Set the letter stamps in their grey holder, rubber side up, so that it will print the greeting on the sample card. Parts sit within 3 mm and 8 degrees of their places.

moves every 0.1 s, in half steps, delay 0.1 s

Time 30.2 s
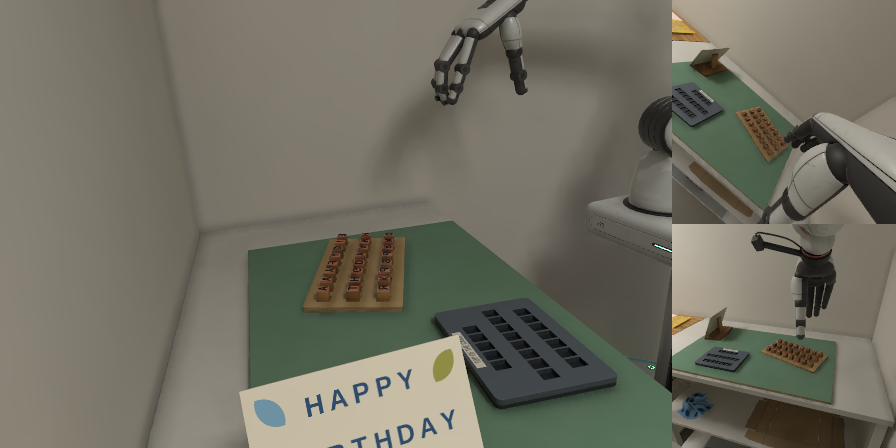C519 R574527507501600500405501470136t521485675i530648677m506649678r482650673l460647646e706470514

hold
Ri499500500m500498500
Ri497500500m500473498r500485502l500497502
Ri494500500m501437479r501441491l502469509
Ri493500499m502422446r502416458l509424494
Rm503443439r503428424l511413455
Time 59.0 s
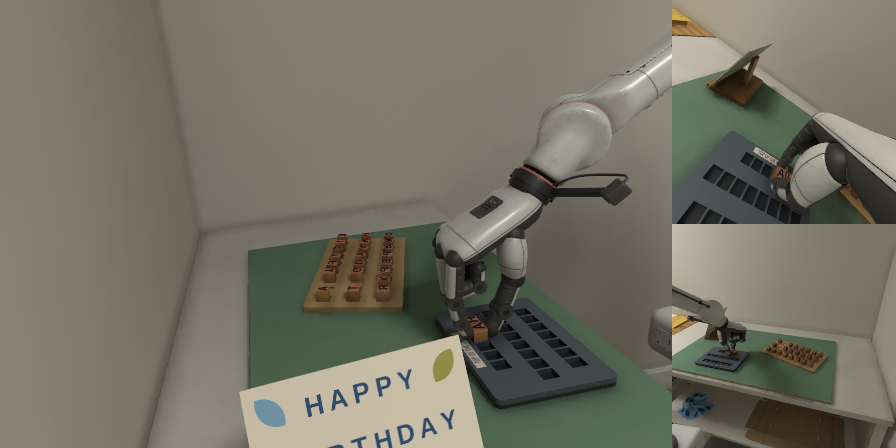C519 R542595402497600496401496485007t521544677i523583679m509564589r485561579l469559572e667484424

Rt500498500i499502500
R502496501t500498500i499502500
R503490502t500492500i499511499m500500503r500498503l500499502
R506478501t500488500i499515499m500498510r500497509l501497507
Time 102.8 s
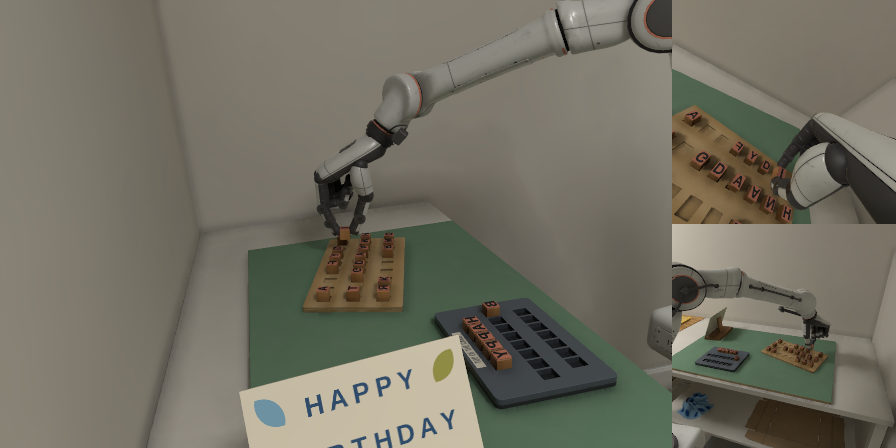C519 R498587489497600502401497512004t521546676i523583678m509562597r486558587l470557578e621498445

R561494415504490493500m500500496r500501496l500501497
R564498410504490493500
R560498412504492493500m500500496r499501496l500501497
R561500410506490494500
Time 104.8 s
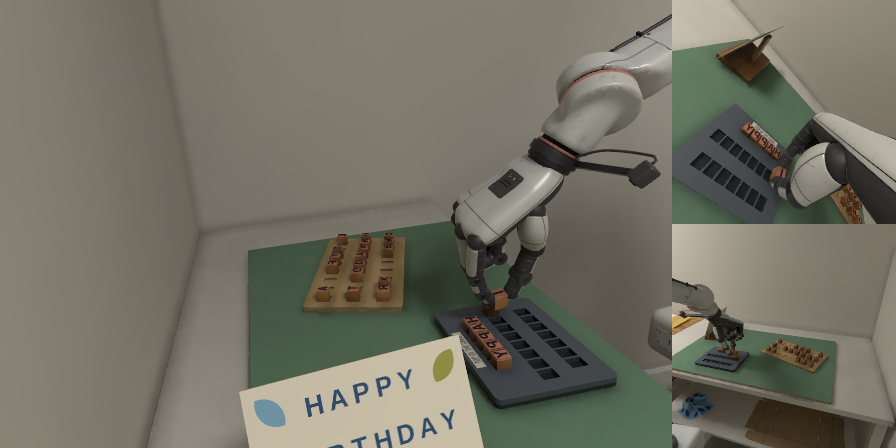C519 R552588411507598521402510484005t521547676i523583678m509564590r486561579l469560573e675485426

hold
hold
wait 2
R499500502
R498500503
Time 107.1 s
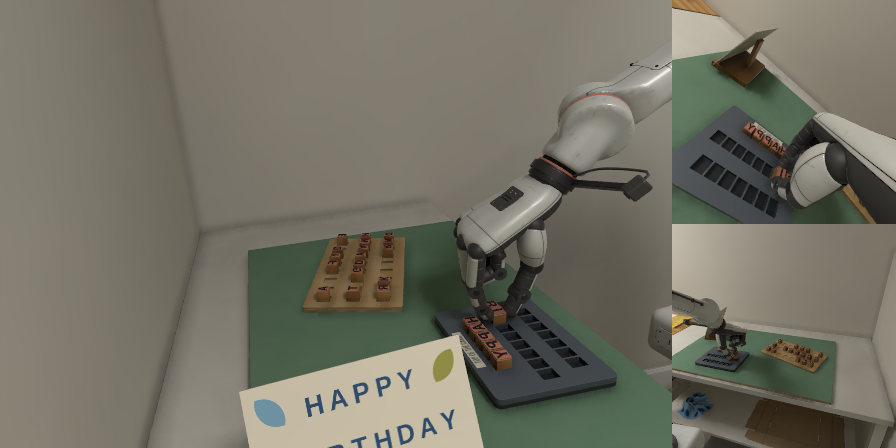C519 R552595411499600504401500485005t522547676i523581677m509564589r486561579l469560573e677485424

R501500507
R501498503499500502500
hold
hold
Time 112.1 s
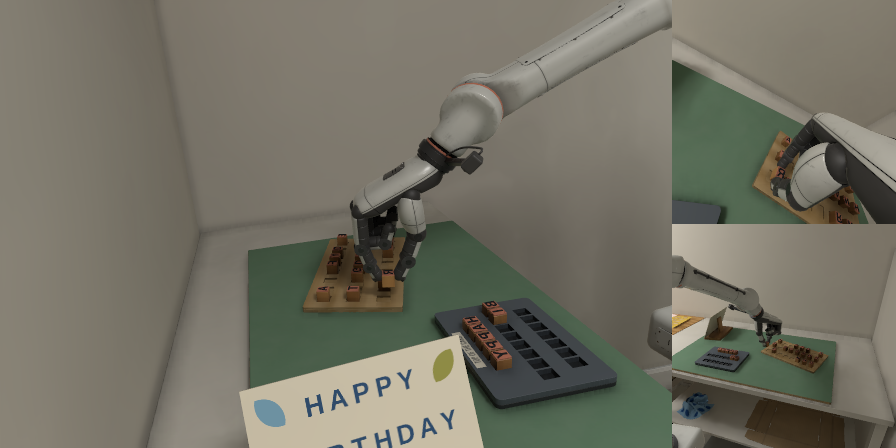C519 R515588436498600502401498511005t521545676i523582678m509562599r486557588l470557579e646486426

R578494438509484491500m500500496r499501496l500501497
R579500436510484490500
R580500435510482490500m500500496r499501496l500501497
R581502433510482490500
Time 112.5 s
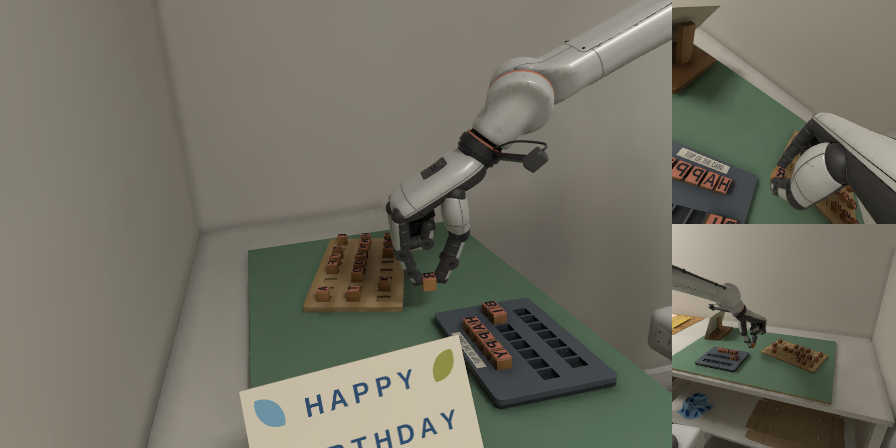C519 R531585423501600510400502500005t521546676i523582678m509562594r486558583l470558575e660485424

R580502435510482490500m500501496l500501497
R571508443508484490500r500502498
R558512452507486492500
R538512469504492493500
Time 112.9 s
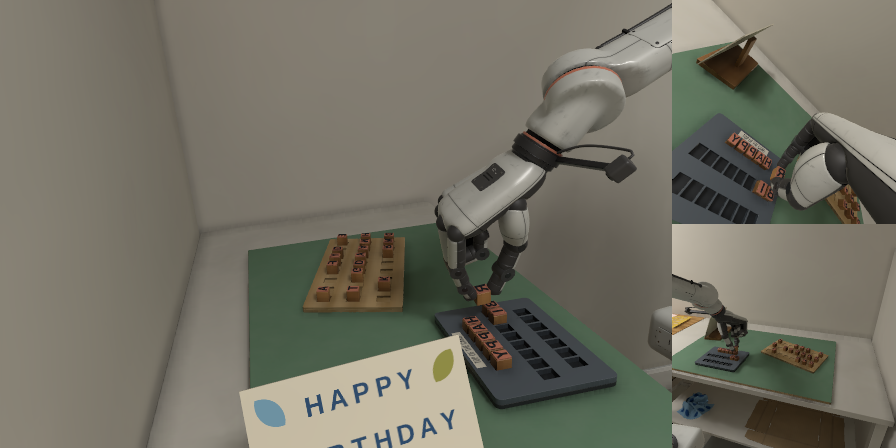C519 R547586410505598518401507487005t521546676i523582678m509563590r486559580l469559572e672485425

R519510486
R506506497
R503502499499498497500
hold
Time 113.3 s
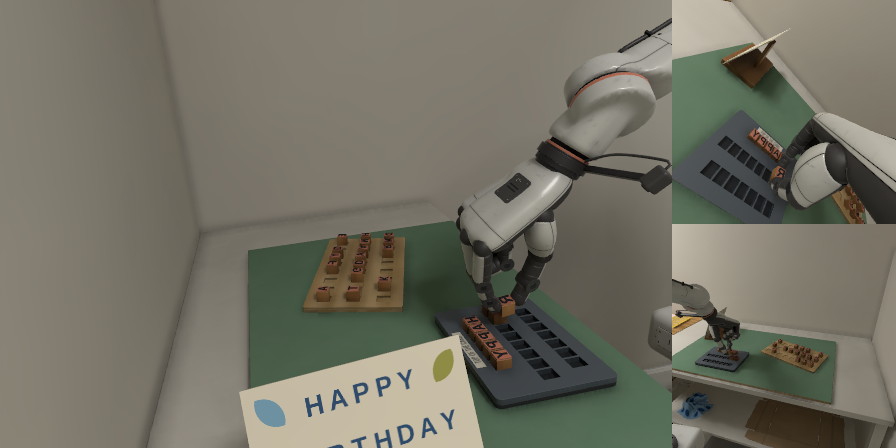C519 R553588406506598521402510484005t521546676i523582678m509563589r486560580l469559572e674485426

R500500500498500499500
hold
hold
R500510500500504500500
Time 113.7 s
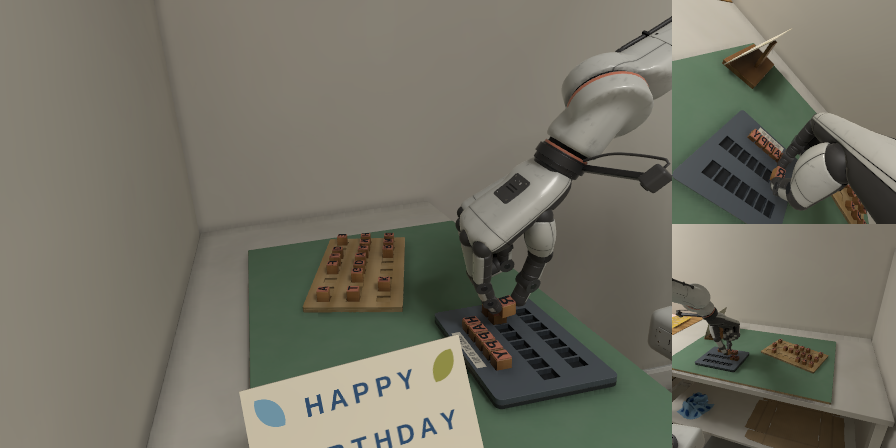C519 R553588406507598520402511483005t521546676i523582678m509563589r486560580l469559572e674485426

R499522497500506500500
R499524497
R500518500
R500512500
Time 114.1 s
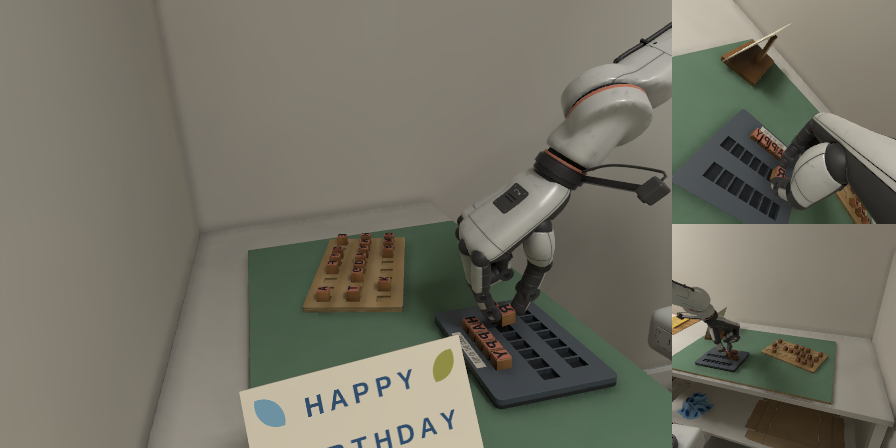C519 R552592406508598520402511486005t521546676i523582678m509563589r486560580l469559572e672485425

R500508500
R497504496
R496502495497500501500
R499504502485500506500
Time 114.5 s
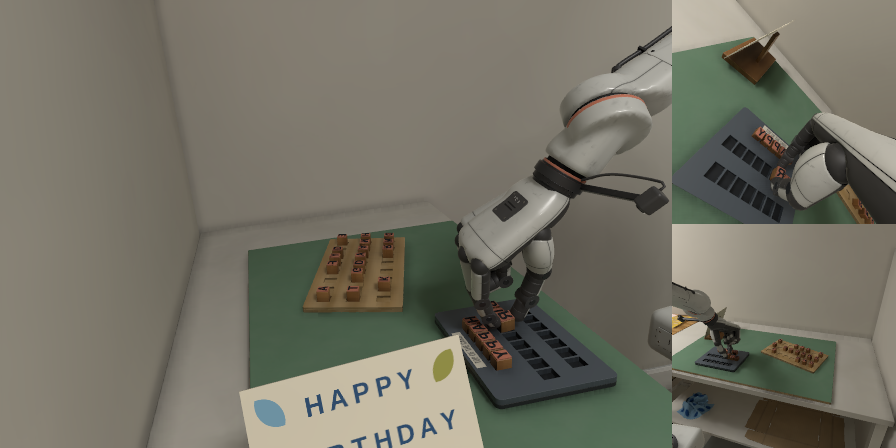C519 R552594405508598520402511486005t521546676i523582678m509563589r486560580l469559572e670485425

R504504509474500510500
R506504515473502512500t504519494i503484494m500501499r500501499
R504504514475502509500
R503504511477500508500
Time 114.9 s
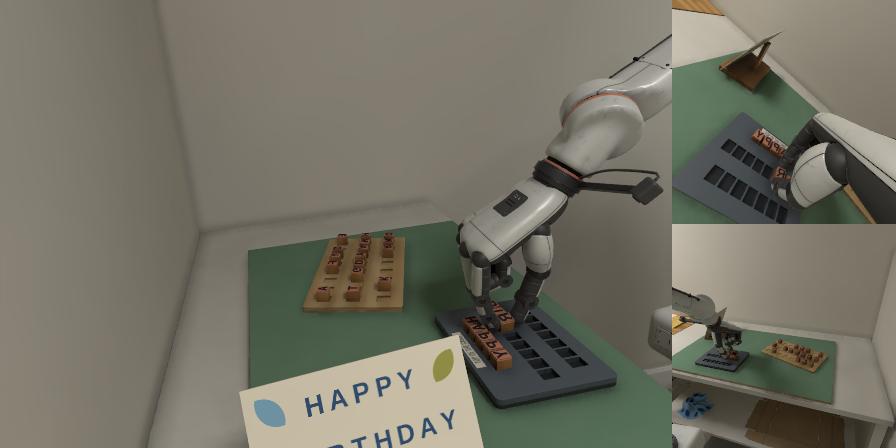C519 R552595406502600506401503485006t521545677i523581678m509563589r486560579l469559572e675485425

R501502510483500506500
R502500505494502503500
R502498501502500501500
hold
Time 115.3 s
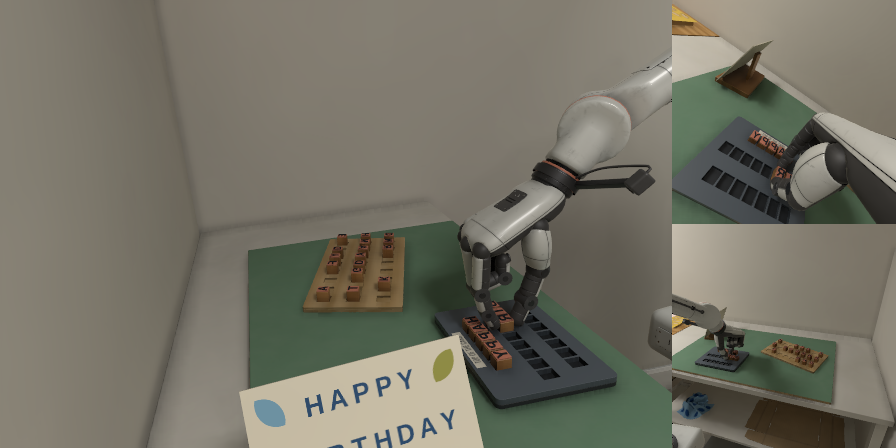C519 R552595407498600494401497485006t522545676i523582678m509564589r486561579l469559572e677485424

hold
hold
R500502500t501509497i501491497
Rt500501500i500499500
R502500501t500499500i500501500
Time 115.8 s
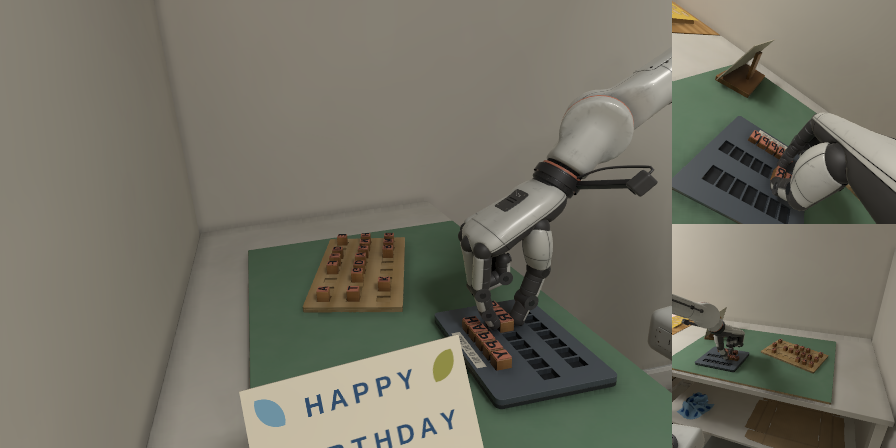C519 R552595407498600495401497485006t522545676i523582678m509564589r486561579l469559572e678485424

Rt500499500i500502500
R502498501t500498500i500502500
R502494501t500497500i499502500
R503482502t500492500i499511500m500498506r500498505l501498505
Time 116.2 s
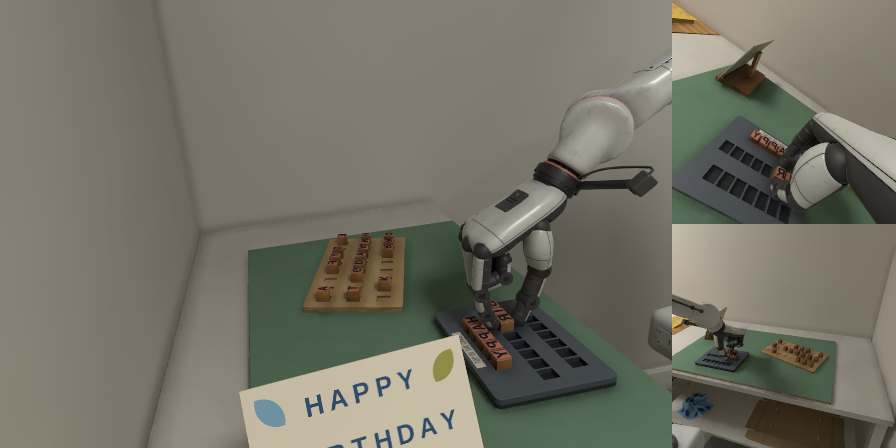C519 R553595407498600495401497485010t521543676i523584678m509564589r486561579l469559572e678486424

R503472502500502500500t500489500i499514500m500499506l500498504
R494472506t500493500m499498511r500497510l501497508
R481478514500504500500t500498500m499500507l500499505
R454476529500508500500m499501506r500500505
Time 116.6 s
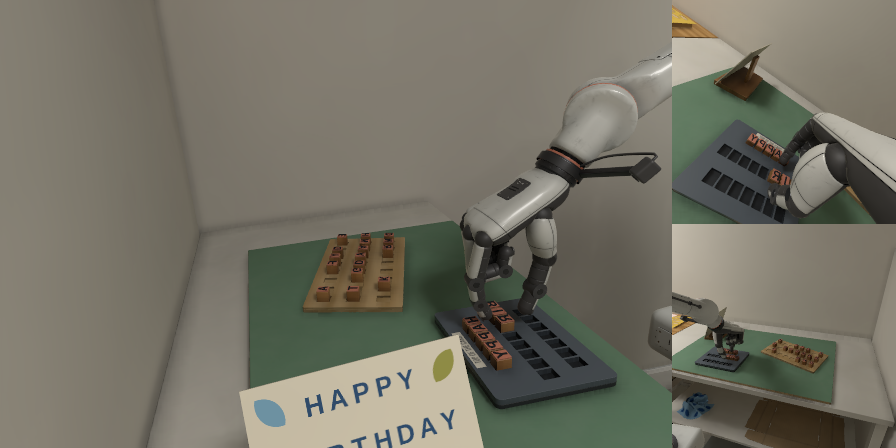C519 R553591407498600495401497486025t521533676i522597678m509562595r486558585l469557577e680486424

R428472543503512499500m500500503r500500503l500500502
R411480553503514499500m500500503r500500503l501500502
R409494557502514501500m500500503l501500502
R406498558503514502500m500500503r500500503l501500502
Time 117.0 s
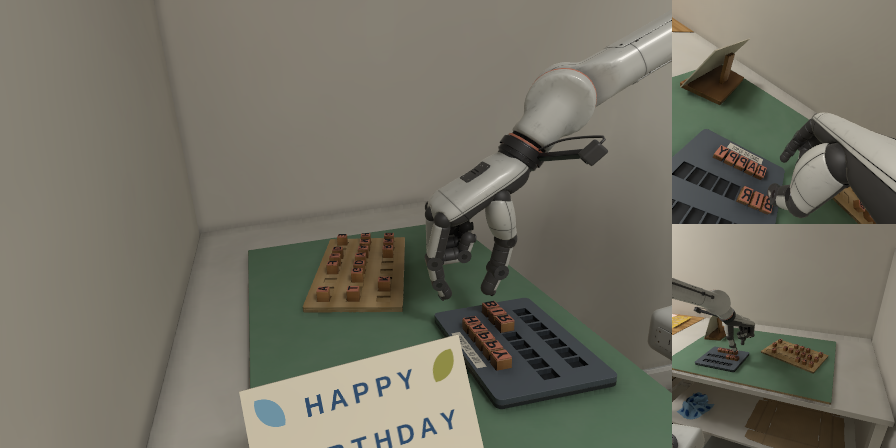C519 R539586416498600496400498494025t521534676i522599679m509562602r486558591l469556581e669485424

R406498558505516503500m500500503l500500502
R406500558504516505500
R407500556504516505500l500499501
R414506553504514505500
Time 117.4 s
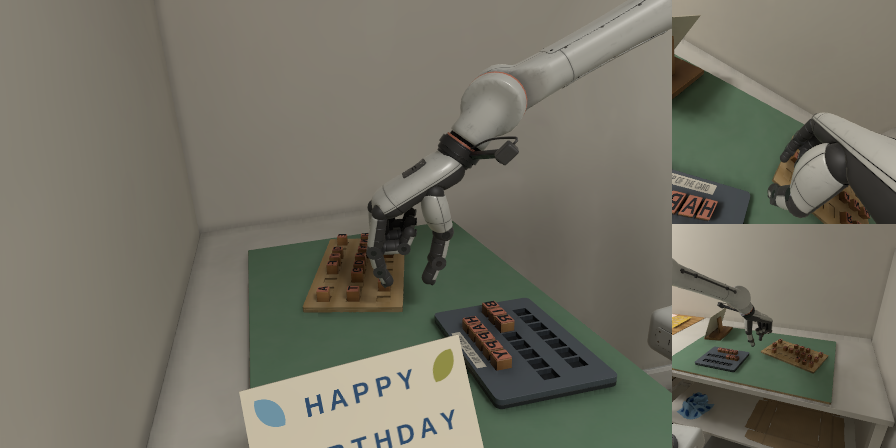C519 R519586428498600498400498505025t521534676i522599679m509562605r486558594l469556584e649486425

R426512546503512504500
R455516528503508504500
R478512515
R495506504503502504500
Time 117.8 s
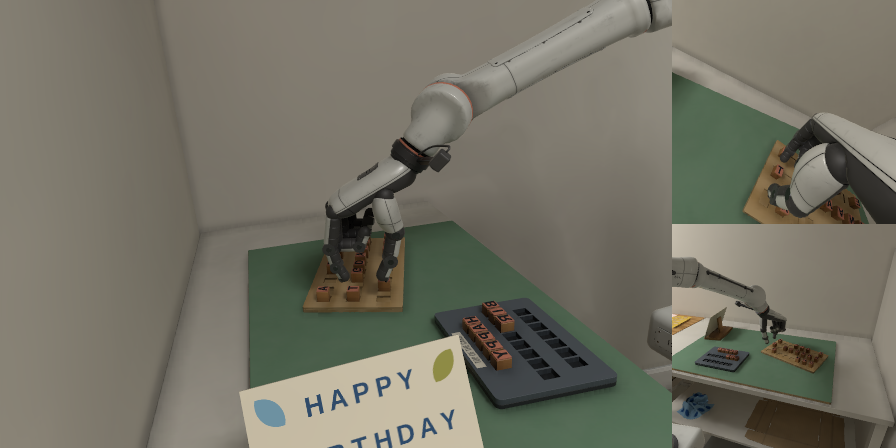C519 R503589438498600499401498513025t521534676i522599679m509562605r486558594l469555584e635490427

R501500503
hold
hold
hold
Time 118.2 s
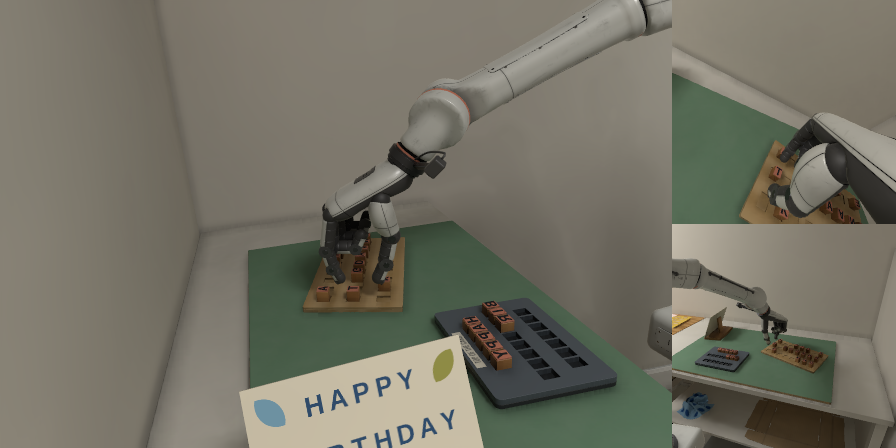C519 R502590438497600500401497514025t521534676i522599679m509562605r486558594l469555584e634490427

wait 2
R503498499
hold
R503498499
R503498499
hold
R500500500t500502500i499496499
R493508505t500505500i499494499
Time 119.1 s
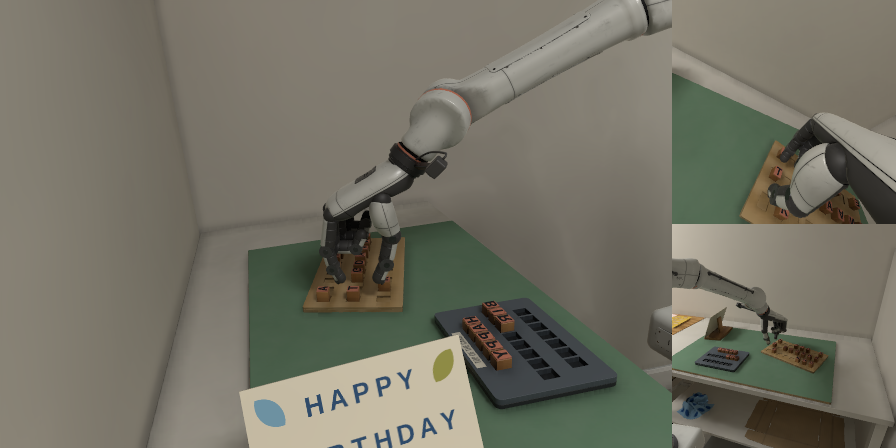C519 R502589438497600501401497514025t521534676i522599679m509562605r486558594l469555584e634490427

R486516508
R486522508t500504500i500496500
R492524507t500504500i500496500
R497518505i500496500
